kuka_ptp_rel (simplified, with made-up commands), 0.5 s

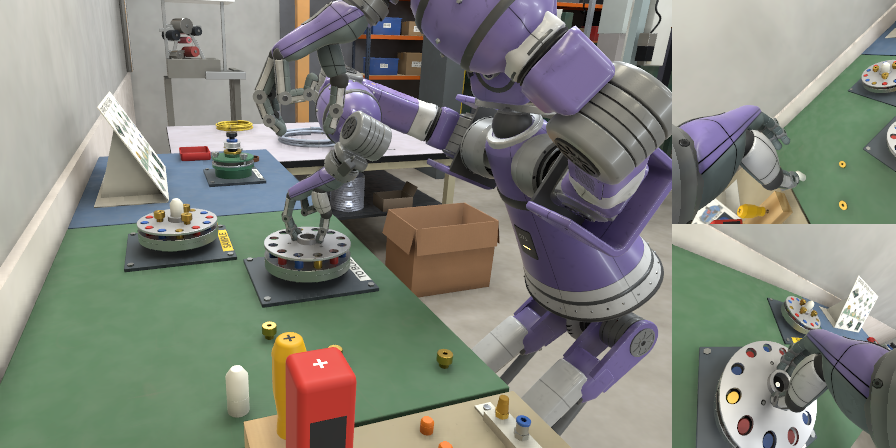R joints 145 24 -104 117 -102 102 -52, 483 -72 88, -1 -2 -100, 77 -64 0, 33, tips 15 22 124, 24 70 125, 6 70 126, -11 43 55. L joints 154 45 -78 85 91 -94 30, 556 203 342, 0 0 -100, -98 19 0, 44, tips 15 -17 124, 24 -77 126, 6 -76 125, -10 -40 66. Torso joints 331. Base. Camera 702 799 436, -28 -90 -34, -96 29 2

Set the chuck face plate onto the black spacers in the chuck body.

R: PTP_REL {A1 -0.74, A2 -0.10, A3 -0.55, A4 0.18, A5 -0.84, A6 -0.36, A7 0.55}
R: GRIP(18.0)
L: GRIP(44.2)
